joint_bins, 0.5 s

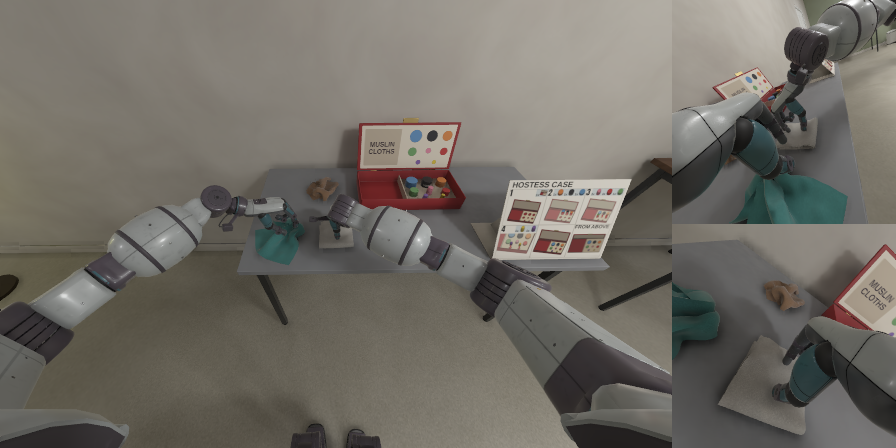R joints 56 24 -67 90 18 -72 62, 730 -5 29, 0 -1 -100, 100 -1 0, 24, tips 21 27 153, 22 89 155, 9 54 93. L joints 45 50 -46 93 104 -48 -47, 662 173 121, 2 -39 -92, -47 81 -35, 13, tips 22 -34 153, 23 -82 155, 9 -55 93. Torso joints 554. Base. Head 0 48. Camera 127 0 732, 67 0 -74, 0 -100 0

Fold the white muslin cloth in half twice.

127 128 128 127 127 129 128 53 128 128 128 128 128 128 128 128 128 128 128 128 128 128 128 128 30 128 128 128 128 128 128 128 128 128 128 128 128 128 128 128
